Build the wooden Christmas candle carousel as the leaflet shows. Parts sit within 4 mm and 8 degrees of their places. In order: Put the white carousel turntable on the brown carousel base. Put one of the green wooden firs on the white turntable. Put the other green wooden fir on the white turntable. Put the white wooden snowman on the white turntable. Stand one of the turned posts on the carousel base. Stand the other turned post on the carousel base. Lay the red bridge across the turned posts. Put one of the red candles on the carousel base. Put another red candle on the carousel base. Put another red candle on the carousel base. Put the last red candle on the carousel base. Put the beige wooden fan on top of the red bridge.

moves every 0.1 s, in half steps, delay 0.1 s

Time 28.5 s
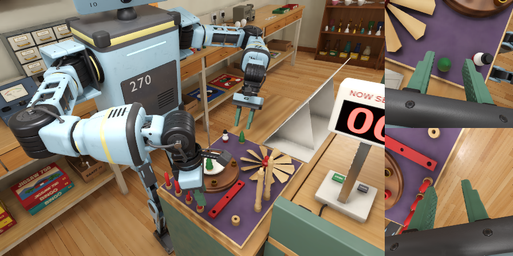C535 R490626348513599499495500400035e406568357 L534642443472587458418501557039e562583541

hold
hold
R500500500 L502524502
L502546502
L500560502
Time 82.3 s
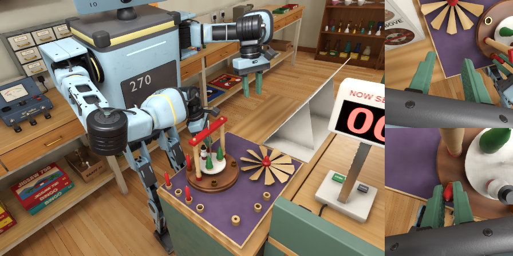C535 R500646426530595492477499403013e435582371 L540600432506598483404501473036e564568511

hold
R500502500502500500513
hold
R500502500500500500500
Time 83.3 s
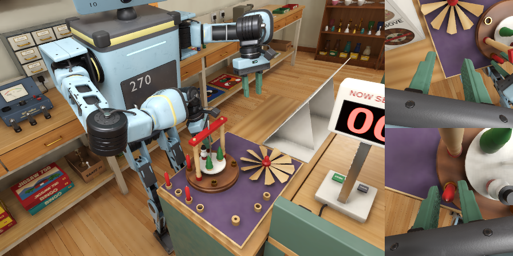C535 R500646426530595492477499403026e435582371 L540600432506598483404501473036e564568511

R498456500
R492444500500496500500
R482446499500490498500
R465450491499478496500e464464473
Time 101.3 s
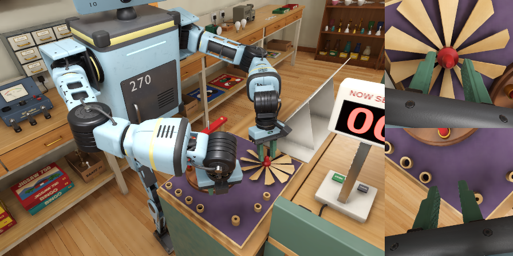C535 R500638363494595529599502513026e429574366 L549653405506598482404501473036e553591492

R500500500 L500504500
L500502500
L500502500500500500464
hold
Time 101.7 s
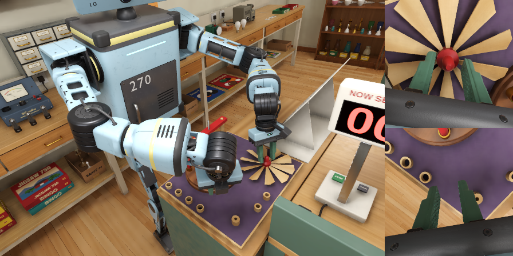C535 R500638363494595529599502513026e429574366 L549654405506598482404501473032e553592492

hold
hold
hold
hold
L500480500
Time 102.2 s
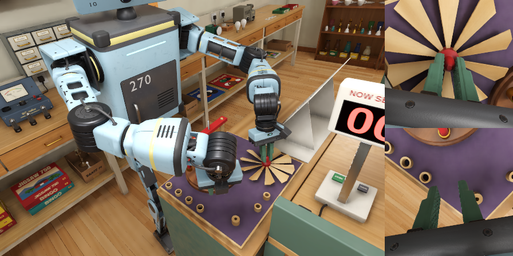C535 R500638363494595529599502513026e429574366 L549654405506598482404501473015e553592492

L500460500
L501446496
L501436494e509466494
L498418487e508456489
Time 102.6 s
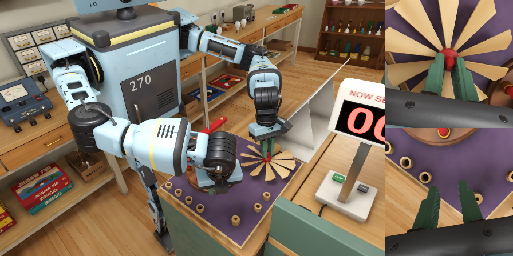C535 R500638363494595529599502513026e429574366 L549645405506598482404501473014e555587491

L497402483e503450482
L487394481e498448479
L476396485e496450479
L461398489e494452477
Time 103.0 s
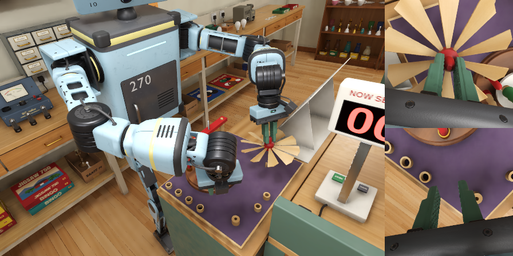C535 R500638363494595529599502513026e429574366 L548624401506598482404501473014e555576487

L450402493e492454476
L438408496500502502500e490456476
L431416499e486458475
L422424502
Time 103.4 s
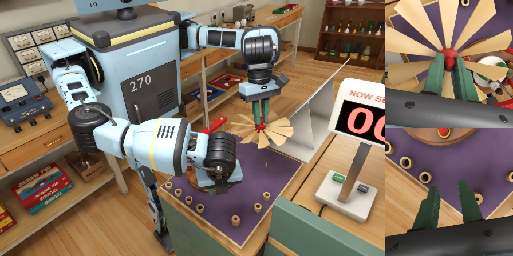C535 R500638363494595529599502513026e429575366 L538605400505598482404500473014e554568483

L414432504
L407450509502502500500
L400462510e477462471
L402488512e480462478
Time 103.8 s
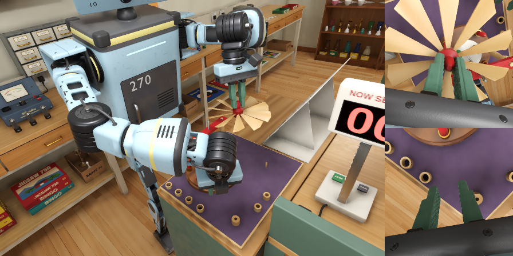C535 R500638363494595530599502513026e429575366 L519590401505598482403500474014e549561477

L410510514e482482478
L437524512500502502500
L466528506
L487518502
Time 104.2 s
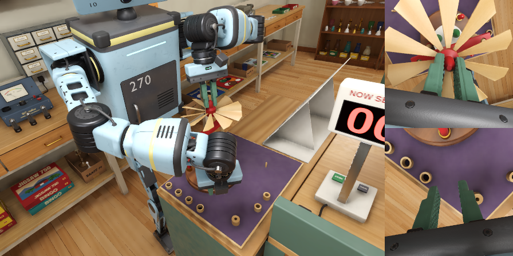C535 R500638363494595530599502513026e429575366 L500592404505598482403500475014e545557472

hold
hold
L500506500
L502510500
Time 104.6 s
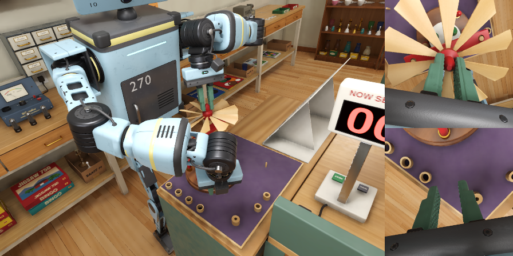C535 R500638363494595529599502513026e429574366 L499594404504598482403500475014e545558472

L502510500
L500508500
L500508500
L500510500
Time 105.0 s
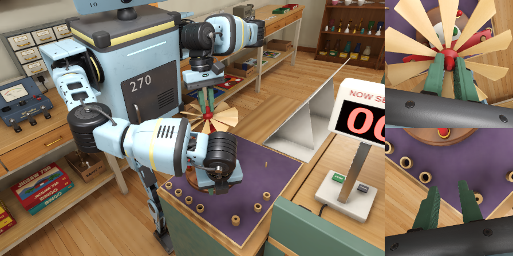C535 R500638363494595529599502513026e429575366 L499596404504598482403500475014e546559472

L500512500
L500514500
L500514500
L500514500
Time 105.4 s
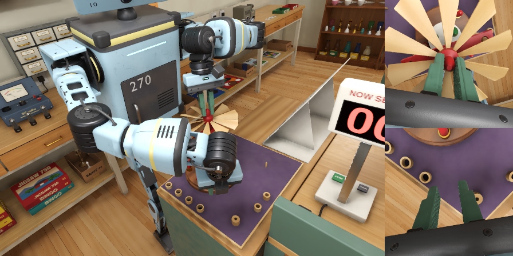C535 R500638363494595529599502513026e429575366 L499598404504598482403500475014e546560472

L500510500
L500506500
hold
hold
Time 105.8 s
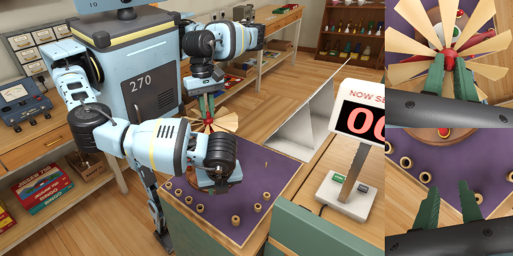C535 R500638363494595529599502513026e429575366 L499600404504598482403500475014e546562472

L500500500
hold
L500500500500500500519
hold
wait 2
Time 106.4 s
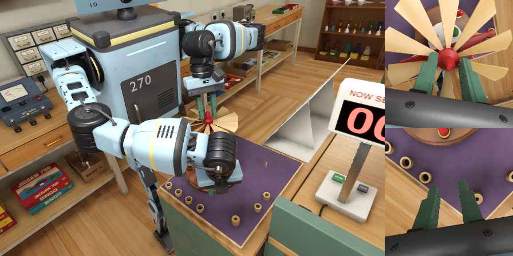C535 R500638363494595529599502513026e429575366 L499600404504598482403500475034e546562472

hold
hold
L500482500
L499464504
L499454516
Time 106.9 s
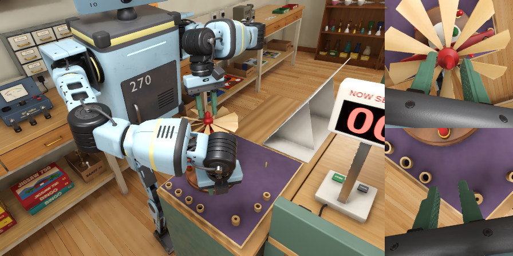C535 R500638363494595529599502513026e429575366 L499596405504598482403500475033e546560472

L496456534
L493462560
L493472582e528468548
L490484594e532460559
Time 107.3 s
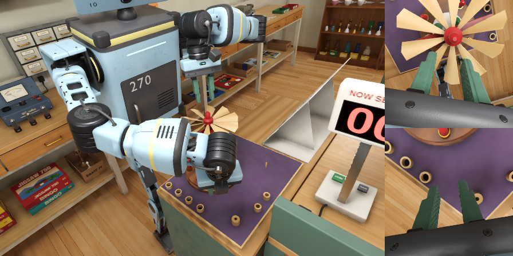C535 R500638363494595530599502513026e429575366 L498589414504598482403499475033e548557476

L490492598e530472559
L490498596
L492496588
L493498568
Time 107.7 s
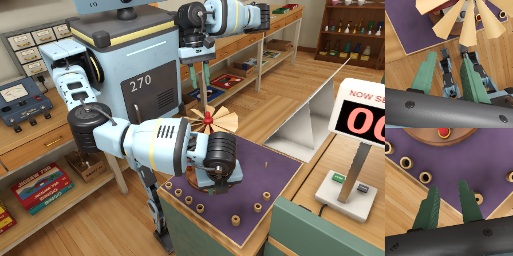C535 R500638363494595529599502513026e429575366 L496587437504598481403499475033e556551490

L493498548
L496500524
L499500508
hold
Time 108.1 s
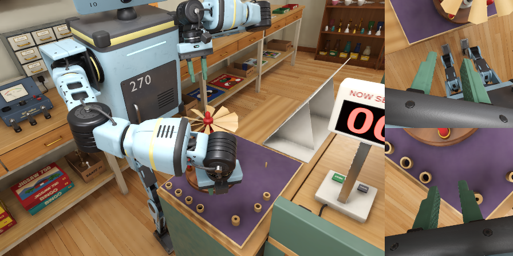C535 R500638363494595529599502513026e429575366 L495587443504598481403499475033e557550493

hold
hold
hold
hold
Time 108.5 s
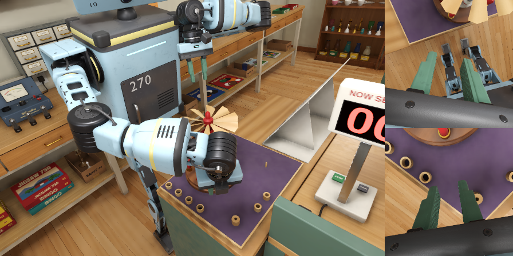C535 R500638363494595529599502513026e429575366 L495587443504598482403499475033e557550493

hold
hold
hold
hold
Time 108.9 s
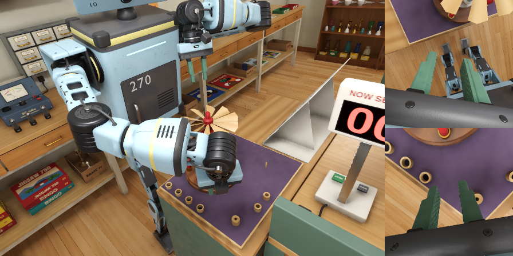C535 R500638363494595529599502513026e429575366 L495587443504598482403499475033e557550493

done
